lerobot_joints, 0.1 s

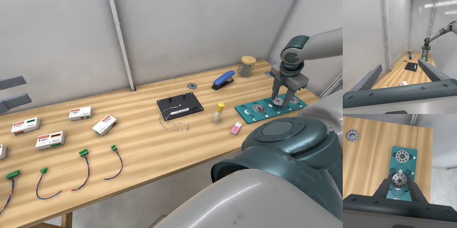R joints 41 121 -75 116 79 -63 -62, 190 -765 41, -13 -32 -94, -93 38 0, 53. L joints 55 37 -38 99 124 -58 140, 620 45 258, 1 -99 -11, -99 -2 16, 128. Torso joints 624. Base. Camera 113 -52 527, 50 -43 -75, -65 -76 0
{"right_j1.pos": 41.2, "right_j2.pos": 121.5, "right_j3.pos": -74.9, "right_j4.pos": 116.0, "right_j5.pos": 78.8, "right_j6.pos": -62.7, "right_j7.pos": -61.7, "right_grip.pos": 42, "left_j1.pos": 54.7, "left_j2.pos": 37.2, "left_j3.pos": -38.4, "left_j4.pos": 99.2, "left_j5.pos": 123.6, "left_j6.pos": -57.6, "left_j7.pos": 139.6, "left_grip.pos": 100, "t1.pos": 623.9, "forward.pos": 0.0, "left.pos": 0.0, "turn_left.pos": 0.0}

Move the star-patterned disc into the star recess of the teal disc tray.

{"right_j1.pos": 41.4, "right_j2.pos": 121.7, "right_j3.pos": -77.2, "right_j4.pos": 111.6, "right_j5.pos": 80.2, "right_j6.pos": -59.9, "right_j7.pos": -66.3, "right_grip.pos": 24, "left_j1.pos": 54.7, "left_j2.pos": 37.2, "left_j3.pos": -38.5, "left_j4.pos": 99.1, "left_j5.pos": 123.6, "left_j6.pos": -57.6, "left_j7.pos": 139.6, "left_grip.pos": 100, "t1.pos": 623.8, "forward.pos": 0.0, "left.pos": 0.0, "turn_left.pos": 0.0}
